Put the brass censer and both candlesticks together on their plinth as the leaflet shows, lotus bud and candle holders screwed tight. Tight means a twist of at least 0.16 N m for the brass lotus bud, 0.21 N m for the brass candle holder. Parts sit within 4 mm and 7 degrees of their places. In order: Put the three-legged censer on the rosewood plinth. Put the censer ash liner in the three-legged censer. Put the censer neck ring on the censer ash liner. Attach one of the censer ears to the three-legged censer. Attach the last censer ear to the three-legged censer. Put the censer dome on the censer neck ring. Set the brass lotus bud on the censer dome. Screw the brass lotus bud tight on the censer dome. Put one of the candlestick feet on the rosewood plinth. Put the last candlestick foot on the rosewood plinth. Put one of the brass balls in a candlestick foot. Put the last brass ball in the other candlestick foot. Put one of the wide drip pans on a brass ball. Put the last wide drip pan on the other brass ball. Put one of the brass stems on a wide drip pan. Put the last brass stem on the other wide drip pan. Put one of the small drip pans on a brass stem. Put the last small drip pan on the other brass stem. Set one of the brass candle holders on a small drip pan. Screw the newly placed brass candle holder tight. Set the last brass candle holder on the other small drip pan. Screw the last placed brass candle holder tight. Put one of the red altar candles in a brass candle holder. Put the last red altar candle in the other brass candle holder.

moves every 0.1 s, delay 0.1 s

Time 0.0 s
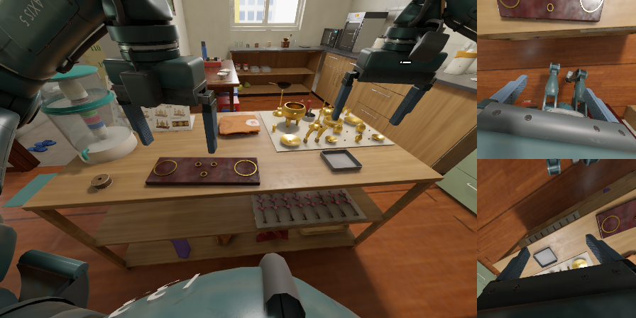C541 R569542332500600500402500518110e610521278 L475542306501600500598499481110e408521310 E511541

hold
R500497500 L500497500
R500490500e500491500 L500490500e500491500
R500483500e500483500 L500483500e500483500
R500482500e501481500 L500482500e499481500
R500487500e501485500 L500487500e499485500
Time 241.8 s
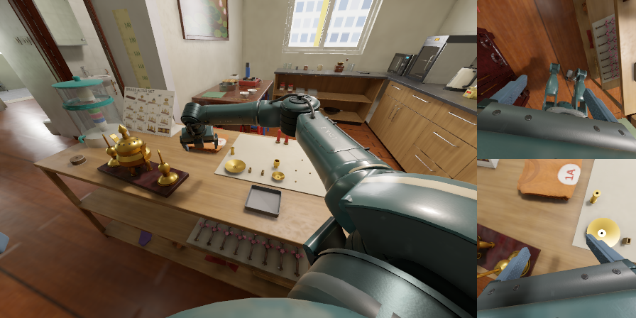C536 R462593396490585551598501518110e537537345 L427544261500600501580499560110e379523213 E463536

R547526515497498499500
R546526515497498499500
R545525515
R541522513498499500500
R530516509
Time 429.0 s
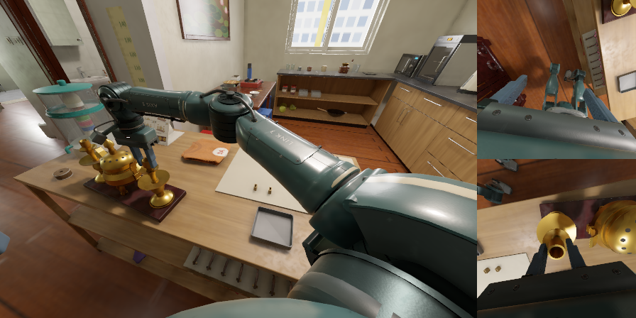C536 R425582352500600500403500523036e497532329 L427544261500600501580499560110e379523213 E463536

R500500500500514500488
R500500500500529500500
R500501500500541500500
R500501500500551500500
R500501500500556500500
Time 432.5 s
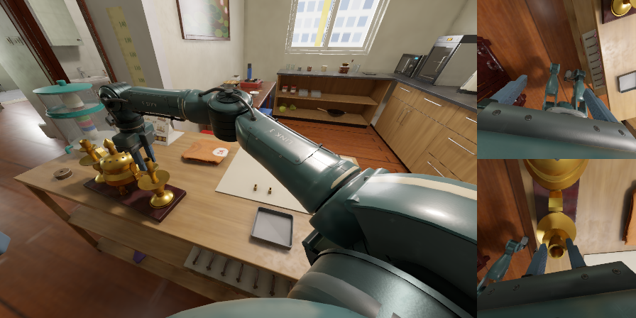C536 R425582352500600500507500600037e496531328 L427545261500600501580499560110e379523213 E463536

R500500500500443500500
R500500500500444500500
R500500500500446500500
R500500500500454500500
R500500500500466500500
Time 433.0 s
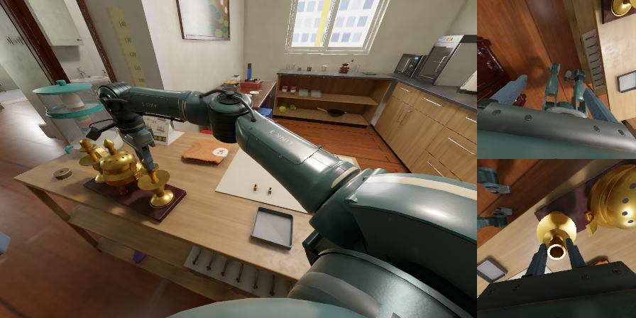C536 R425582352500600500415500553037e496532328 L427545261500600501580499560110e379523213 E463536

R500500500500481500500
hold
hold
R500501500500514500487
R500501500500529500500
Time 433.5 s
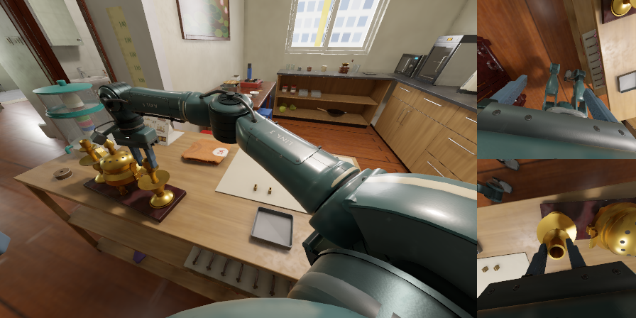C536 R425582352500600500403500523037e497532329 L427545261500600501580499560110e379523213 E463536

R500501500500542500500
R500501500500552500500
R500501500500555500500e499497499
R500502500500557500500
R500502500500557500500
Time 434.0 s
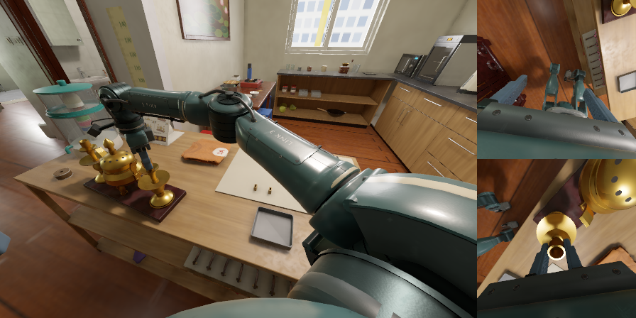C536 R425582352500600500450500587029e496531328 L427545261500600501580499560110e379523213 E463536

R500502500500557500500
R500502500500556500500
R500502500500556500500
R500502500500557500500
R500502500500557500500
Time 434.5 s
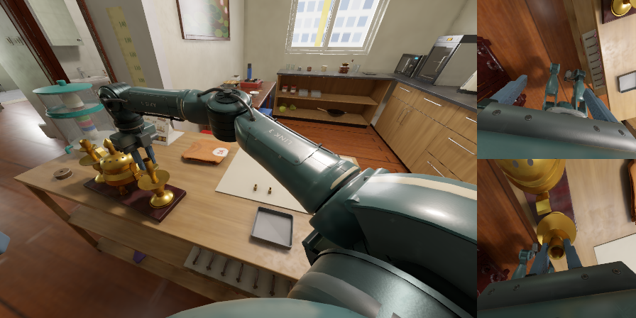C536 R425582352500600500553500584029e496530328 L427545261500600501580499560110e379523213 E463536

R500502499500556500500e501495499
R500502499500556500500
R500502499500557500500
R500502500500556500500
R500502500500557500500
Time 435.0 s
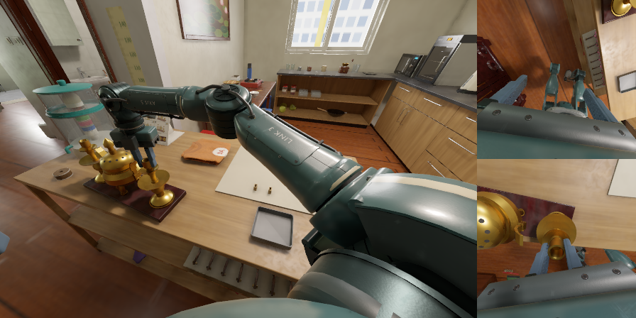C536 R425582352500600500600500491029e496528327 L427544261500600501580499560110e379523213 E463536

R500501499500555500500
R500501499500546500500
R499501500500531500514
R499500500500505500508
R500499500500479500500
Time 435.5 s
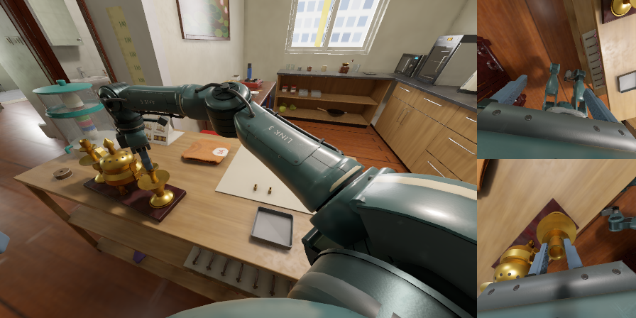C536 R425582352500600500555500417035e496527327 L427544261500600501580499560110e379523213 E463536

R501499500500460500500
R500500500500449500500
R500500501500444500500
R500500500500443500500
R500499500500444500500
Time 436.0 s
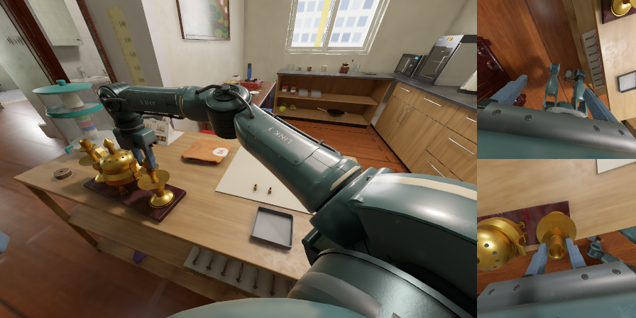C536 R425582351500600499597500477037e496529327 L427544261500600501580499560110e379523213 E463536

R500500500500444500500
R500500500500443500500
R500500500500443500500
R500500500500444500500
R500500501500444500500
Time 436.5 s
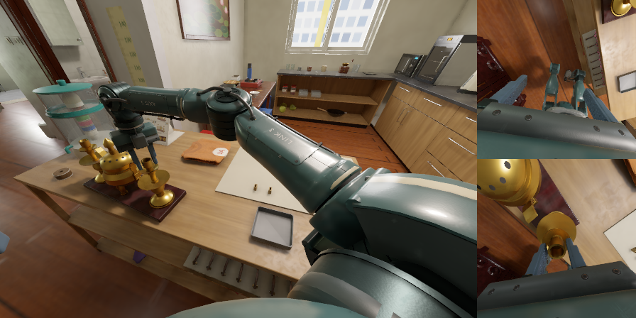C536 R425582351500600499565500576037e496530328 L427544261500600501580499560110e379523213 E463536

R500500500500443500500
R500500500500443500500
R500500500500443500500
R500500500500443500500
R500500500500443500500
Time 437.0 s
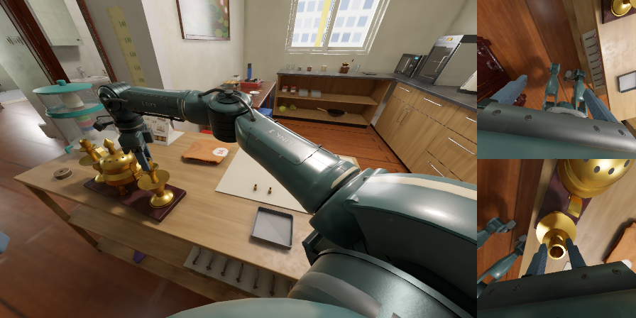C536 R425582352500600500464500593037e496531328 L427544261500600501580499560110e379523213 E463536

R500500500500446500500
R500501500500454500500
R500500500500466500500
R500500500500481500500
hold
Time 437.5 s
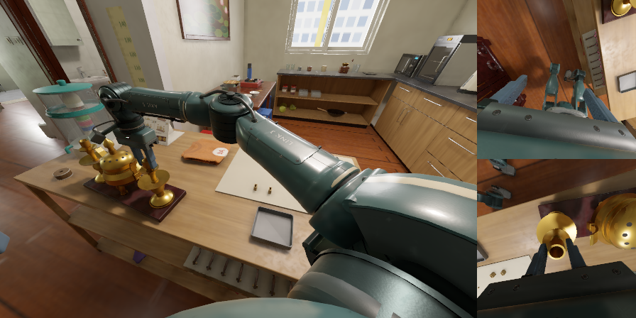C536 R425582352500600500404500528037e497532329 L427544261500600501580499560110e379523213 E463536

hold
hold
R500500500500514500487
R499501500500529500500
R499501499500542500500e498495498
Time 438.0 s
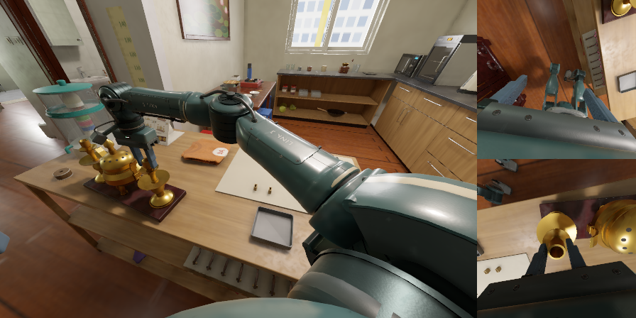C536 R425582352500600500405500531035e497532329 L427544261500600501580499560110e379523213 E463536

R500501499500551500500
R500501499500555500500
R500502500500556500500
R500502500500557500500
R500502500500557500500
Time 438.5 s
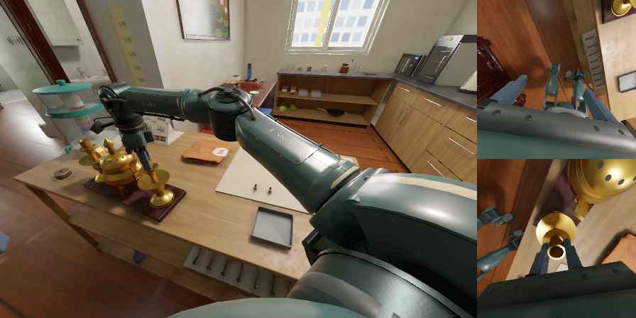C536 R425582352500600500470500595029e496530328 L427544261500600501580499560110e379523213 E463536

R499502500500557500500
R499502500500556500500
R500502500500557500500
R500502500500557500500
R500502500500557500500
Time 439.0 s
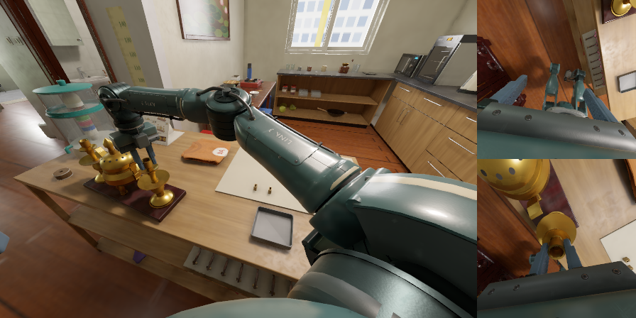C536 R425582352500600500571500571029e496530328 L427544261500600501580499560110e379523213 E463536

R500502500500556500500
R500501500500557500500
R500501500500557500500
R500501500500556500500
R500501500500554500500
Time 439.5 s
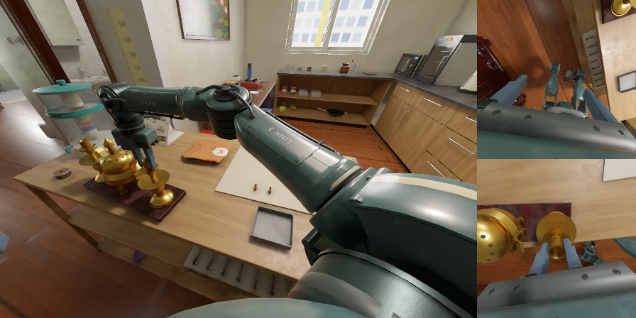C536 R425582352500600499595500470029e496529328 L427544261500600501580499560110e379523213 E463536

R500501500500546500500
R500501500500532500515
R500500500500507500508
R500499501500483500500
R500499501500468500500
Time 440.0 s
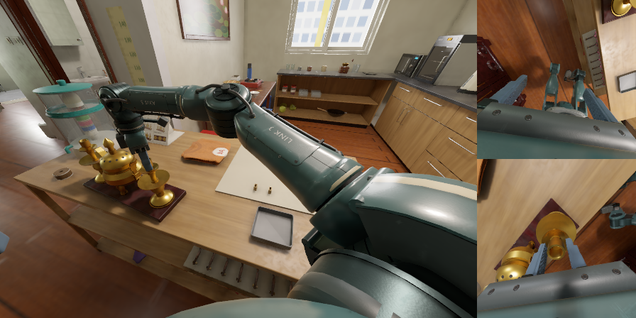C536 R425582351500600499557500418037e496528327 L427544261500600501580499560110e379523213 E463536

R500500500500459500500
R500500500500453500500
R500499500500449500500
R500500500500449500500
R500501500500449500500
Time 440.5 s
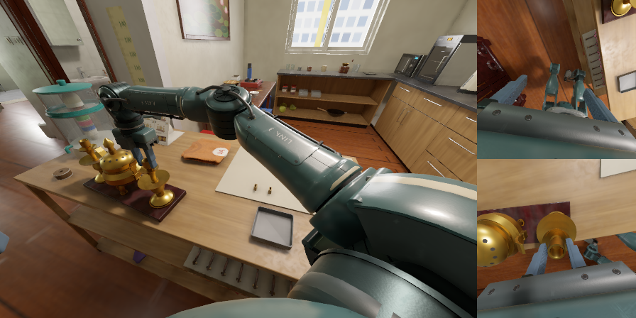C536 R425582352500600499599500483037e496529327 L427544261500600501580499560110e379523213 E463536

R500500500500451500500
R500500500500456500500
R500500500500464500500
R500500500500472500500
R500500500500484500500
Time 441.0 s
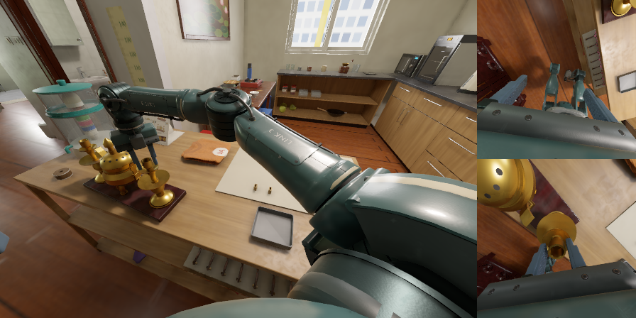C536 R425582352500600499577500564037e496530328 L427544261500600501580499560110e379523213 E463536

hold
hold
R500500500500500501482
R500501500
R500502500500504500500e500496499
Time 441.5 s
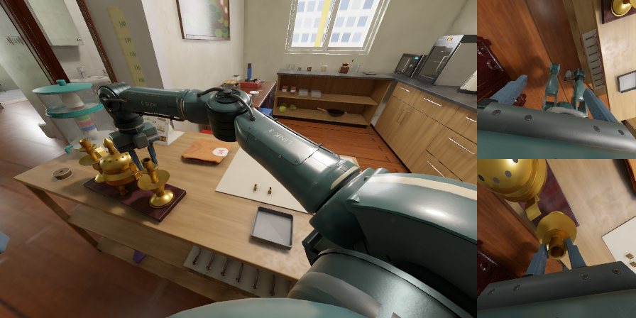C536 R425582352500600499567500575033e496530328 L427544261500600501580499560110e379523213 E463536

R499505499500508500500e499497499
R500507499500512500500e500501501
R500509500500515500500e500504502
R500510500500521499500
R500511499499526499500
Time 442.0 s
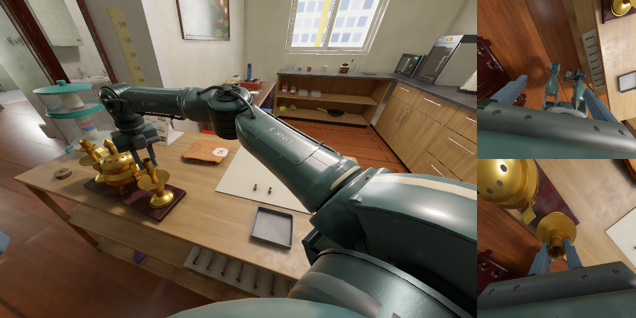C536 R425582352499600500578500562029e496529328 L427544261500600501580499560110e379523213 E463536

R500512499499528499500
R500512499499528499500
R500512500499528500500
R500513500499529500500
R500513500499529500500
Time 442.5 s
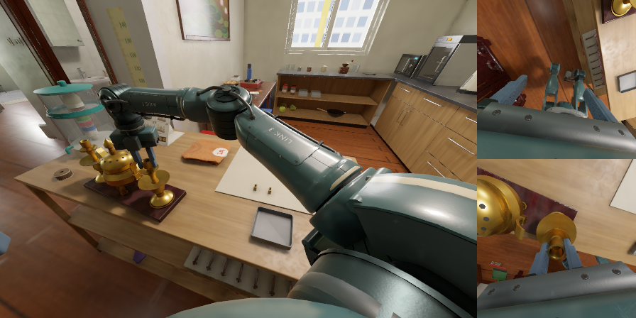C536 R425583352500600500599500515029e496529328 L427545261500600501580499560110e379523213 E463536

R500513499499529500500
R500513499499529499500
R500513500499529500500
R500513500499529500500
R500514500499528500500
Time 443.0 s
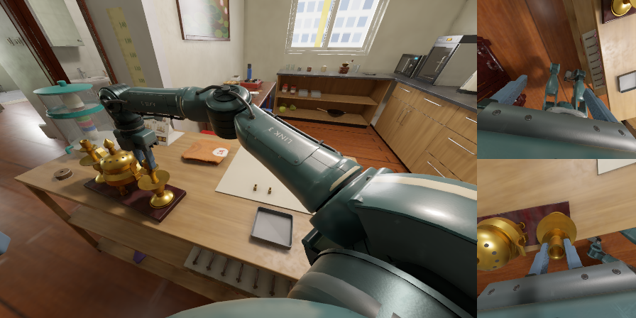C536 R425583352500600500592500462029e496529328 L427545261500600501580499560110e379523213 E463536

R500511500499521500500
R500509500499514499500
R500509499500511499500
R500508500500511500500
R500508500499510500500
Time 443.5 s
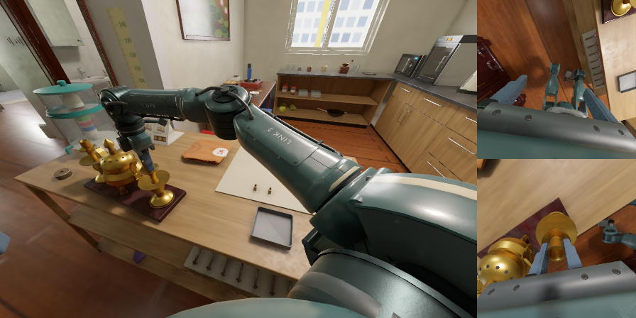C536 R425584352500600500574500432029e496529328 L427544261500600501580499560110e379523213 E463536

R500508500500511500500
R500508500500513500500
R500508500500514500500
R500508501500509500500
hold
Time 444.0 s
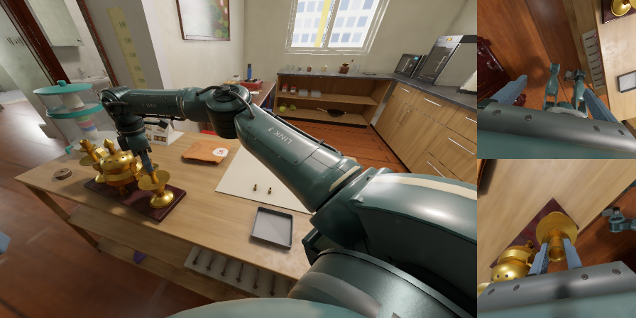C536 R425584352500600500557500418029e496528328 L427545261500600501580499560110e379523213 E463536

hold
R500501500
R500496500500498500515
R500494500500488500507
R500496500500478500500
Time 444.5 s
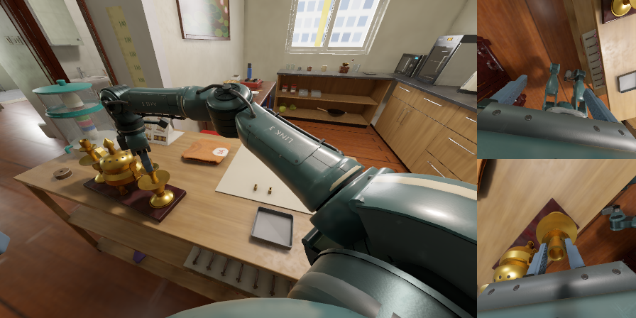C536 R425583351500600500559500420037e497528328 L427545261500600501580499560110e379523212 E463536

R499500500500469499500
R499501500500461499500
R500500500500456500500
R501500501500452500500
R500500500500450500500
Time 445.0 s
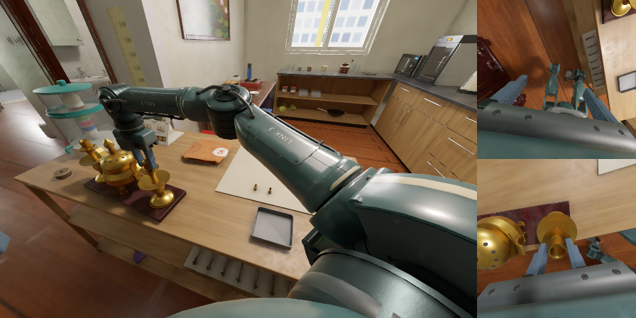C536 R425582351500600500597500477036e496529328 L427544261500600501580499560110e379523213 E463536

R500500500500450500500
R500500500500454500500
R500501500500458500500
R500501500500464500500
R500500500500472500500
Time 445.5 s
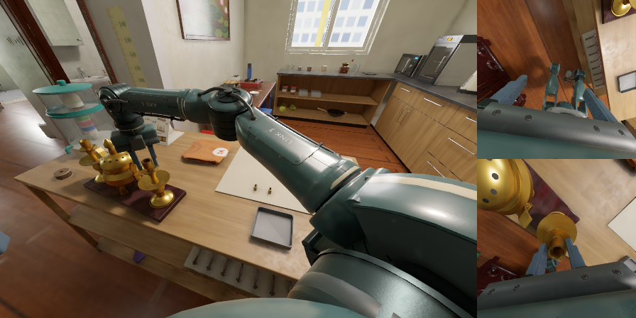C536 R425583351500600500580500560036e497530328 L427545261500600501580499560110e379523213 E463536

R500500500500485500500
hold
hold
R500500499500500500483
hold
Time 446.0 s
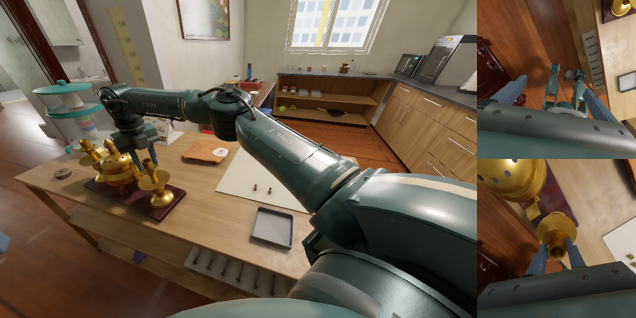C536 R425583351500600500567500574036e497530328 L427545261500600501580499560110e379523213 E463536

R500502500500504500500
R500504500500508500500
R500507500500512500500
R500509500500515500500
R500510499499514499500
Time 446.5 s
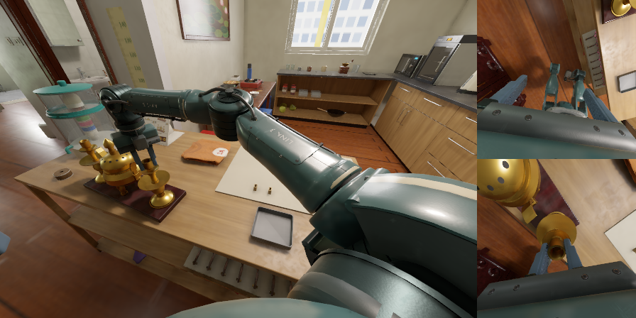C536 R425583352499600500576500565029e497530329 L427545261500600501580499560110e379523213 E463536

R500509499499512499500
R500509499499510499500
R500509500499510500500
R499509500499510500500
R499509499500510499500
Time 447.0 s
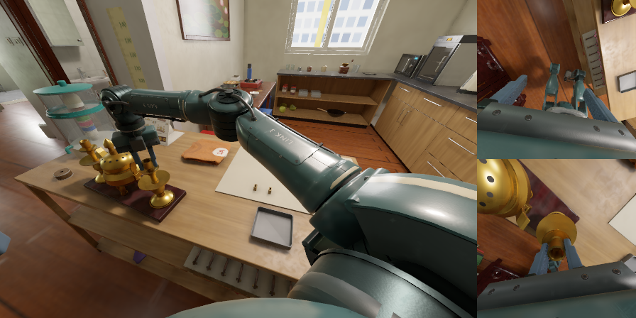C536 R425583352500600500587500549030e497530329 L427545261500600501580499560110e379523213 E463536

R500509500499511499500
R500509500499511500500
R500508500500511500500
R500508500500510500500
R500507500499510500500
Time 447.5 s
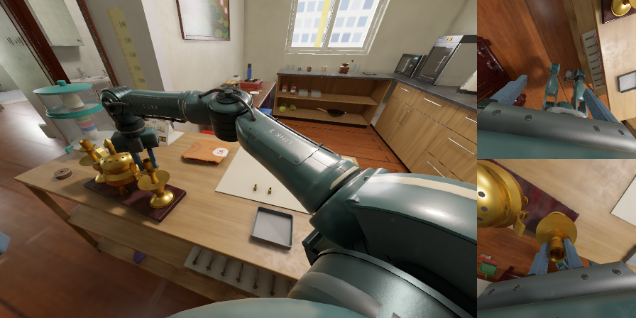C536 R425584352500600500595500532030e497531329 L427545261500600501580499560110e379523213 E463536

R500507500499512500500
R500506500499518500500
R500506500500523500500
R500506500500523500500e499499500
R500506500499518500500e499498499
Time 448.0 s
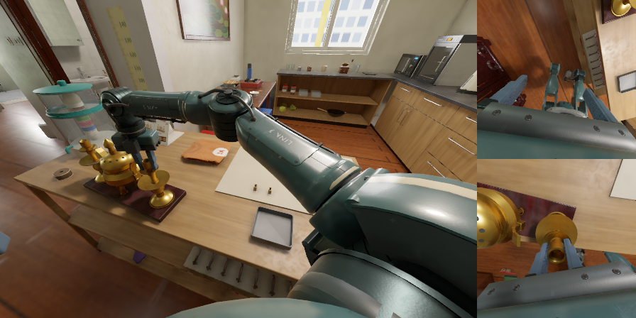C536 R425585352500600500600500501029e497531329 L427545261500600501580499560110e379523213 E463536

R500506499499510500500
R500506499500504500500
hold
hold
R500499499
R500493499499498500515
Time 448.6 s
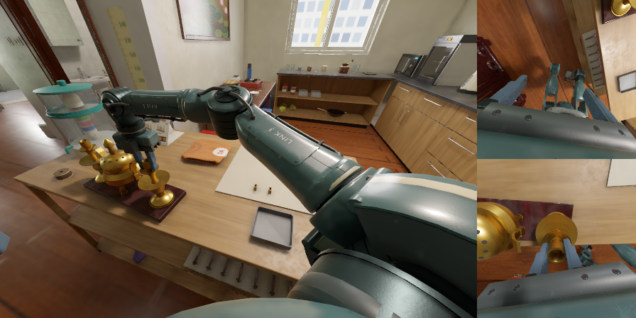C536 R425585352500600500599500489029e497529328 L427544261500600501580499560110e379523213 E463536

R500492499499485500508
R500492499500470500500
R500499500500458499500
R500501501500452500500
R500501500500455500500
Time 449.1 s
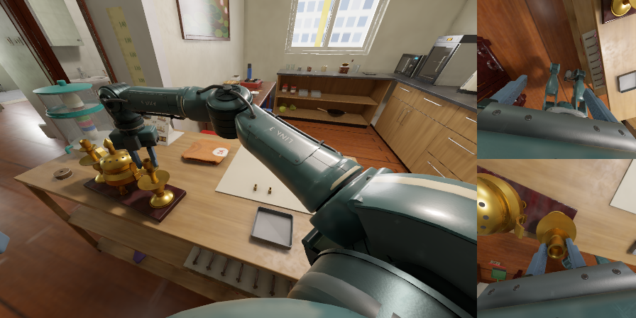C536 R425582351500600500595500530037e496529328 L427544261500600501580499560110e379523213 E463536

R501500500500464500500
R500501500500479500500
R500501500
hold
hold
